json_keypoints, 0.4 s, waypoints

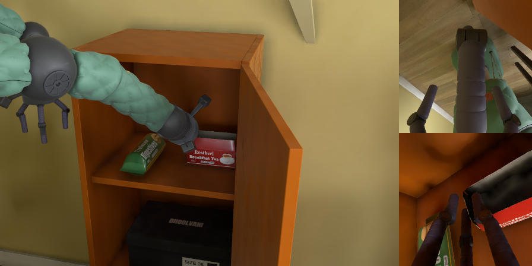R 661 -433 79, 88 3 -47, 2 -100 -3, 23. L 486 -95 111, 0 0 -100, 0 -100 0, 102. Camera -387 -696 521, 90 20 -38, 22 -97 1
{"right": {"points": [555.1, -436.4, 135.5, 660.4, -410.9, 79.6, 661.2, -454.2, 78.1]}, "left": {"points": [486.4, -95.1, 231.1, 486.0, -155.8, 110.9, 486.0, -33.8, 111.2]}}

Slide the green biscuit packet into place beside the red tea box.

{"right": {"points": [504.4, -430.0, 179.2, 609.9, -400.5, 123.9, 609.9, -451.8, 120.4]}, "left": {"points": [485.8, -94.9, 231.6, 485.7, -155.7, 111.6, 485.7, -33.7, 111.7]}}
